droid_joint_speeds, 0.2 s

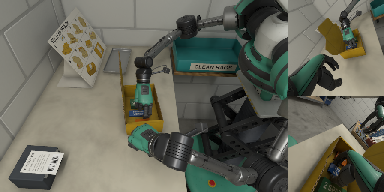R joints 77 22 -84 78 97 -55 -55, 503 53 21, 9 1 -100, -17 99 0, 33, tips 15 23 124, 23 72 125, 6 70 124, -10 43 56, -22 42 51. L joints 26 31 14 104 68 -98 -42, 493 307 142, 8 -12 -99, -61 78 -14, 32, tips 15 -23 125, 24 -70 126, 6 -70 125, -10 -40 66, -21 -39 60. Torso joints 228. Base. Camera 493 626 670, 2 -72 -69, -100 -4 2

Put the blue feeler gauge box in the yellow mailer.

[0.20, 0.09, 0.12, 0.23, 0.03, -0.21, 0.23, 0.63, 0.000, 0.000, 0.000, 0.000, 0.000, 0.000, 0.000, 0.000, 0.000, 0.000, 0.000, 0.000, 0.000, 0.000, 0.000, -0.05, -0.07, -0.02, 0.28, -0.16, 0.08, 0.33, 0.68, 0.000, 0.000, 0.000, 0.000, 0.000, 0.000, 0.000, 0.000, 0.000, 0.000, 0.000, 0.000, 0.000, 0.000, 0.000, 0.000, 0.000, 0.000, 0.00]
